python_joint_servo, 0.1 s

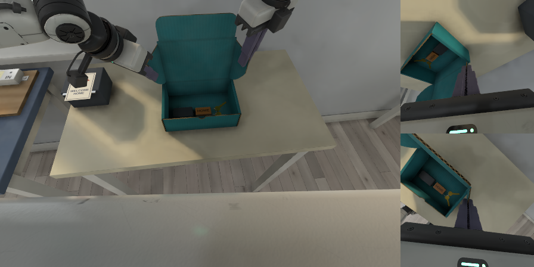R joints 111 29 -113 84 -73 69 14, 560 -133 171, 15 11 -98, 59 -81 1, 2. L joints 93 47 -96 112 70 -61 42, 537 127 142, 45 -24 -86, 48 87 1, 2. Torso joints 334. Base. Head -1 60. Camera 136 -1 506, 50 -1 -87, -2 -100 0
right.servo_j([1.934, 0.506, -1.973, 1.472, -1.282, 1.212, 0.250])
right.gripper.move(0.002)
left.servo_j([1.623, 0.814, -1.683, 1.956, 1.217, -1.070, 0.738])
left.gripper.move(0.002)
torso.move(0.334)
base.move(0.000, 0.000, 0.000)
head.move(-0.021, 1.052)

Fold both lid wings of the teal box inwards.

right.servo_j([1.963, 0.507, -2.002, 1.553, -1.332, 1.171, 0.490])
right.gripper.move(0.000)
left.servo_j([1.611, 0.759, -1.690, 2.015, 1.072, -1.162, 1.026])
left.gripper.move(0.000)
head.move(-0.022, 1.051)
